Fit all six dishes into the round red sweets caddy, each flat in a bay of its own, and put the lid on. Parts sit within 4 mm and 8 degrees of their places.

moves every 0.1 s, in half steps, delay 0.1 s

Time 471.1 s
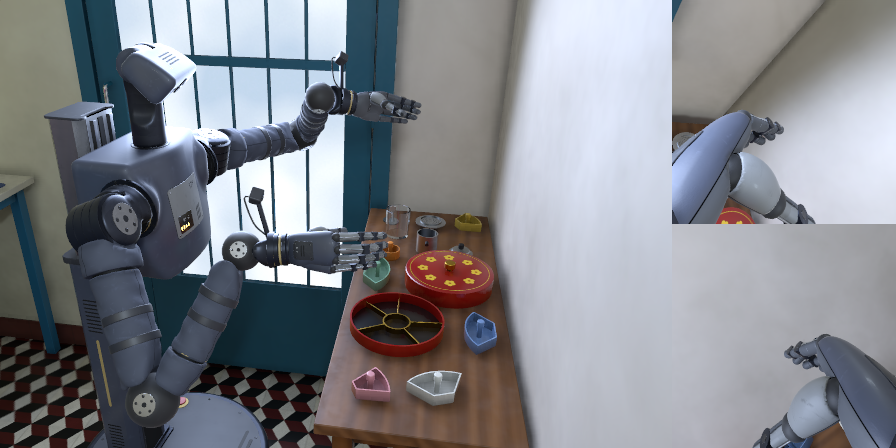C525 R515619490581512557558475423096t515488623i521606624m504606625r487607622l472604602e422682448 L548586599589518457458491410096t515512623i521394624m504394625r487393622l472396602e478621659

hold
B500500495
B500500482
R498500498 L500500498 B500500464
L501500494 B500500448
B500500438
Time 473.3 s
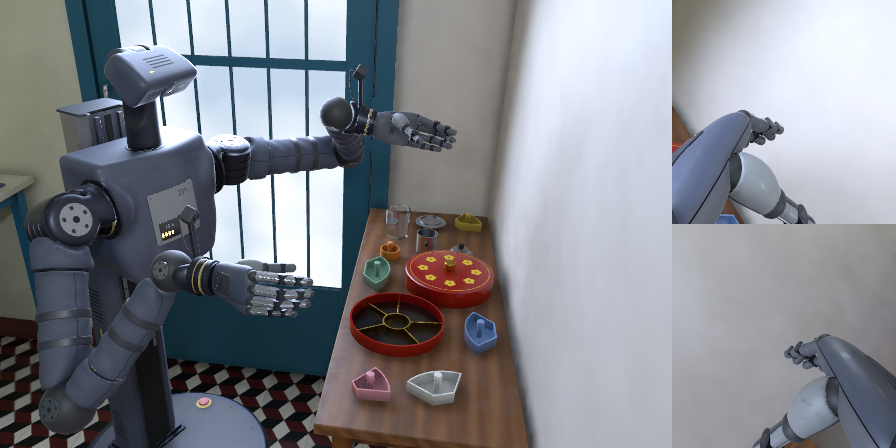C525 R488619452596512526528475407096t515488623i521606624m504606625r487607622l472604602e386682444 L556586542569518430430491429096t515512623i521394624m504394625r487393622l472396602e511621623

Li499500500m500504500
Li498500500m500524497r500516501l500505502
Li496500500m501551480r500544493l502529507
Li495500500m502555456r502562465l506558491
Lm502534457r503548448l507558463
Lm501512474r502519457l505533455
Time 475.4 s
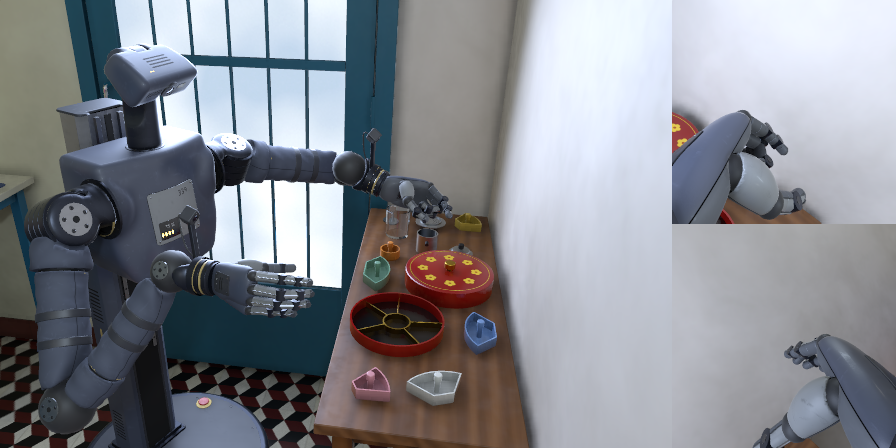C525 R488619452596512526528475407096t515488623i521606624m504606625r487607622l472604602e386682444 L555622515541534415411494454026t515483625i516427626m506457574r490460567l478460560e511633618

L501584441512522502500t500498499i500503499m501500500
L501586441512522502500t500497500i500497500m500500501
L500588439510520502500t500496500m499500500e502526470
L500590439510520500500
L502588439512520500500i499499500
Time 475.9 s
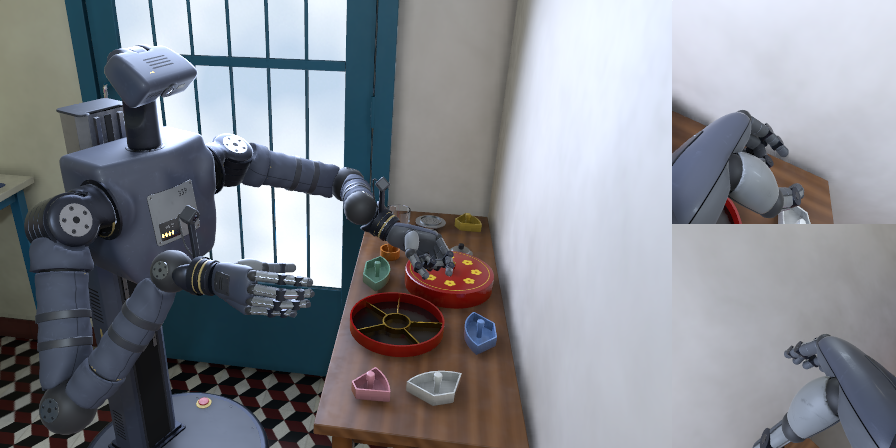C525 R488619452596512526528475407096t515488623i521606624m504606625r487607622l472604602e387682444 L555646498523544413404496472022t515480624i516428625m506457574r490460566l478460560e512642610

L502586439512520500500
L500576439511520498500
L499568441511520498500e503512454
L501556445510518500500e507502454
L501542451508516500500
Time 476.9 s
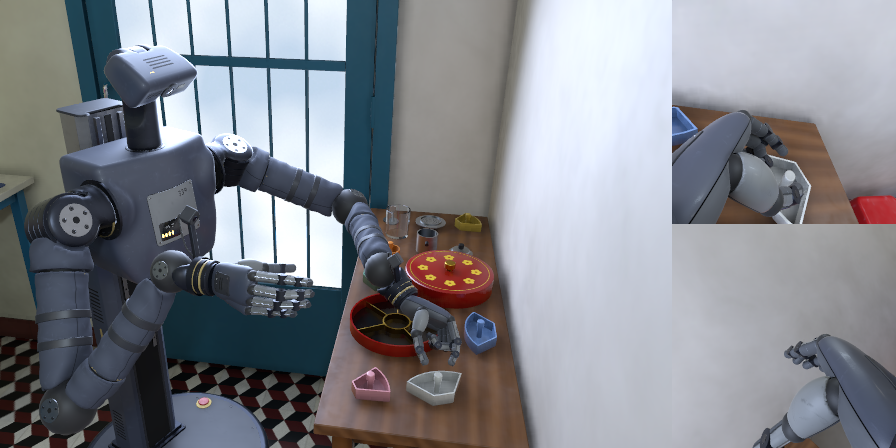C525 R488619451596512526528475407096t515488623i521606624m504606625r487607622l472604602e387682444 L554676473499557418400500501021t515479624i515427625m506457574r490460566l478460560e513649591

hold
L501512494t500495500i500504500
L502526488502500498500
L501532486t500495500i500504500
L500528490500500500500t500496500i500505500
L501518496t500496500
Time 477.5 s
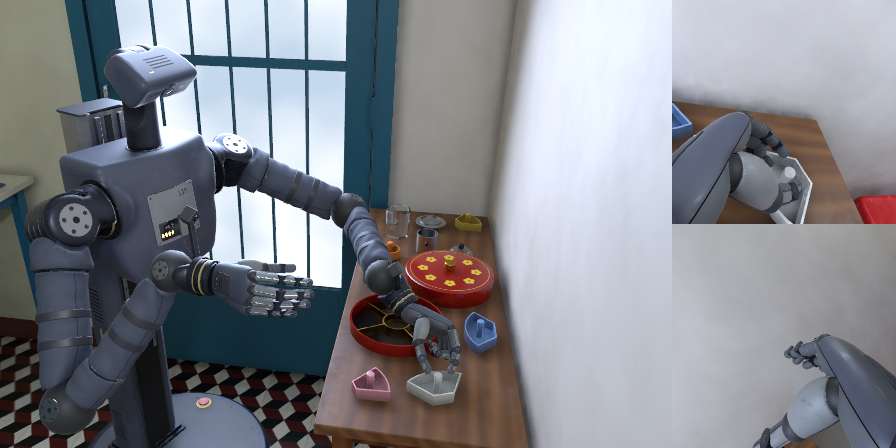C525 R488619451596512526528475407096t515488623i521606624m504606625r487607622l472604602e386682444 L555681471499558418400500501015t516474624i515431625m506457574r490460566l478460560e512651588

L500510500t500496500i500505500
Lt499496500i500505500
L500502500t499496500i500505500
Lt499496500i500505500
Lt500496500i500505500
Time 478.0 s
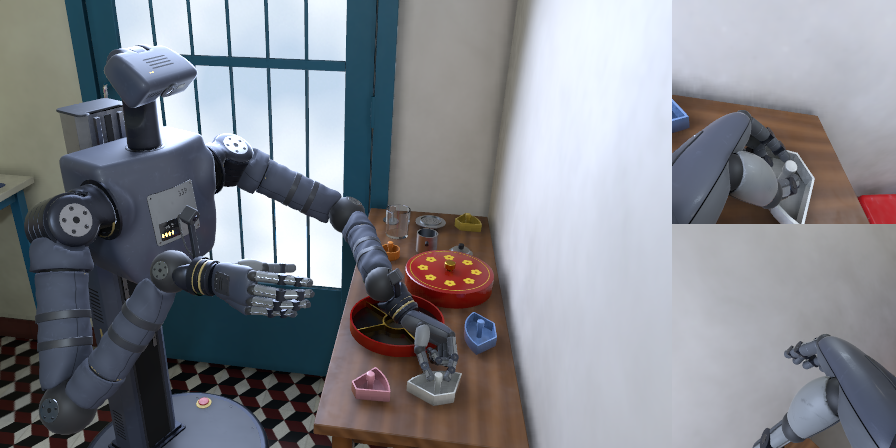C525 R488619451596512526528475407096t515488623i521606624m504606625r487607622l472604602e386682444 L555684470499557418400500501006t515468624i515438626m506457574r490460566l478460560e511653588

Lt500499500i500502500
Lt501495498i501505498m500500499l501500499
Lt501490497i502509497m500500497r500500497l501500497
Lt501488496i502511496
L500498500m500500497r500500497
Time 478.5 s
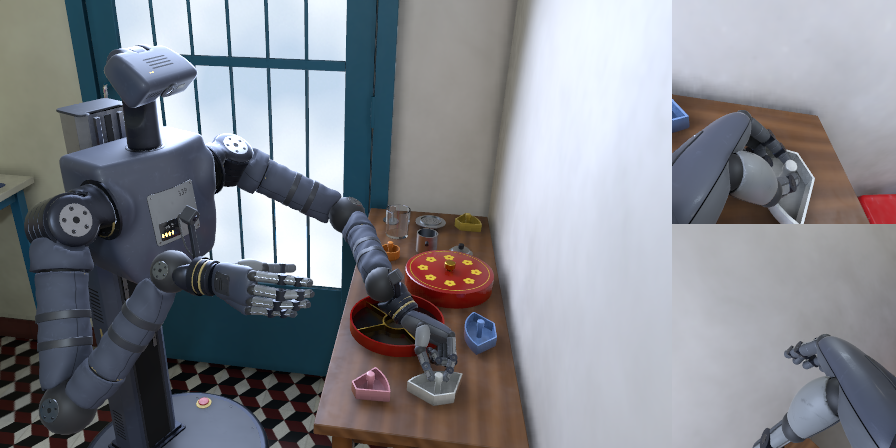C525 R488619451596512526528475407096t515488623i521606624m504606625r487607622l472604602e386682444 L555684470499558418400500501003t515467624i516440625m506457573r490460565l479460559e511653588

L500490500i501511496m500500497r500500497l501500498
L498482502500498500500m500500497l501500498
L492466511500494500500m500500497r500500497l500500498e506486511
L483454525500486500500m500500497r500500497l500500498e506484522
L471448545500476500500
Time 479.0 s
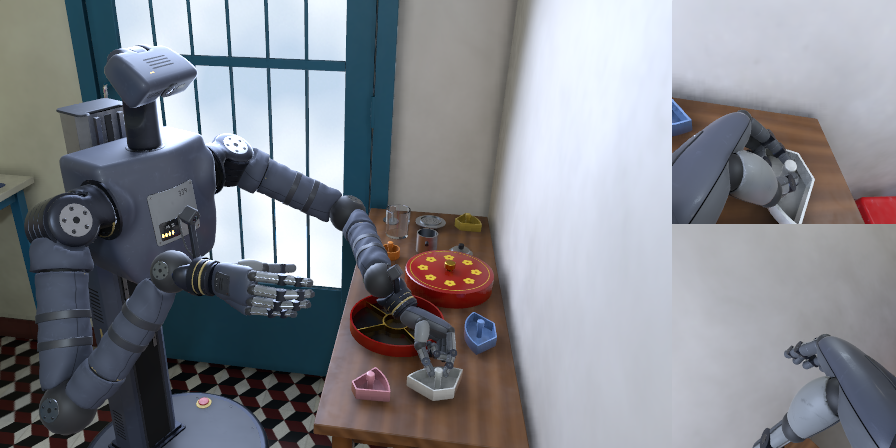C525 R488619451596512526528475407096t515488623i521606624m504606625r487607622l472604602e386682444 L554680471501557418400500499002t515466624i516440625m506456568r490460561l479460555e512651589

L461450562500466500500m500500497r500499498l500499498
L456464569500462500500
L454478570500460500500m500500497r500499498l500499498e492512519
L454490570500460500500e491514513
L454496570500460500500e489520506
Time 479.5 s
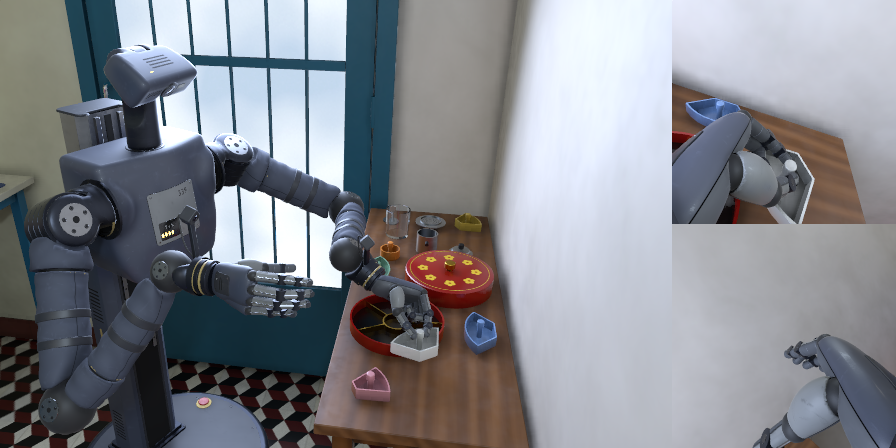C525 R488619452596512526528475407096t515488623i521606624m504606625r487607622l472604602e386682444 L545669487525557422405500469003t515466624i516440625m506456565r490460558l478459552e511652596

L454500568500460500500t502489497m500499499r499498499l500499499e488524500
L454502568500460500500e487524493
L456502567502460500500e484530489
L455500563500462500500e467554483
L462502550500470500500e425604477
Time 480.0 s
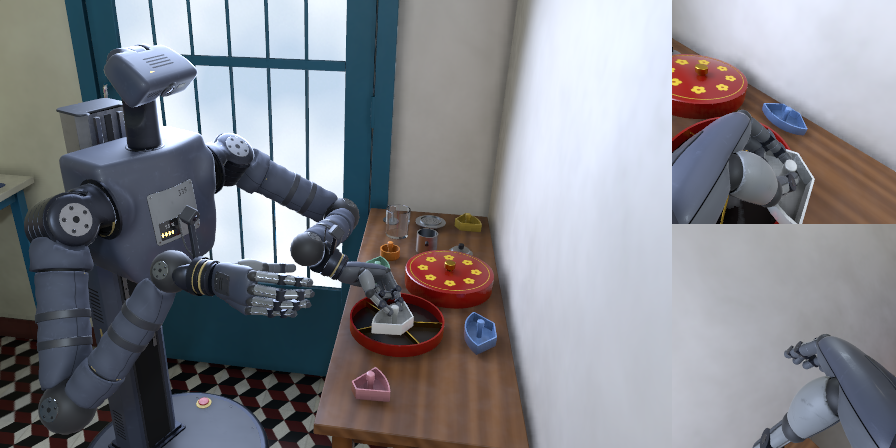C525 R488619451596512526528475407096t515488623i521606624m504606625r487607622l472604602e386682444 L534668506552557436422500437003t515466624i516440625m506455563r490458556l478458551e507659596

L470506541500474500500e383634471
L475508542502474500500e372620467
L475510546502472500500e380590468
L472516550502470498500e389570472
L473518544500474498500e410550482
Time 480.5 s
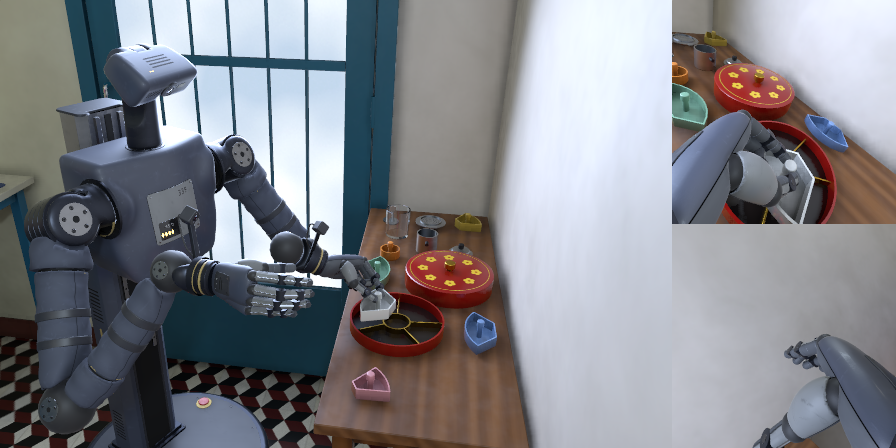C525 R488619451596512526528475407096t515488623i521606624m504606625r487607622l472604602e386682444 L526669520566558451441500419003t515466624i516440625m506455563r490458556l478458551e481686589

L480518531500482500500e442528493
L489514516500490500500e470512498
hold
hold
hold
